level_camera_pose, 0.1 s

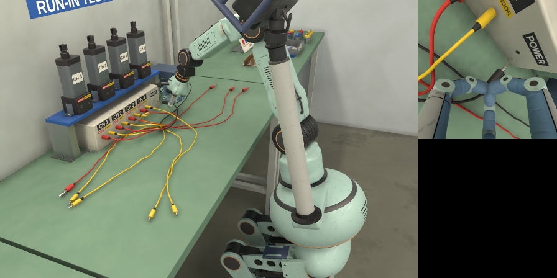R -183 592 1407, -42 86 29, 12 -26 96, 1, tips 0 -7 133, 9 4 128, -5 7 133. Base. Camera 631, -1 48 88, 100 3 0
R454648602458586529512474596001t500500500i500500500m500500500 B500500500

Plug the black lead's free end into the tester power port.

R452648603457586528510474596000t500510492i496499498m513488487
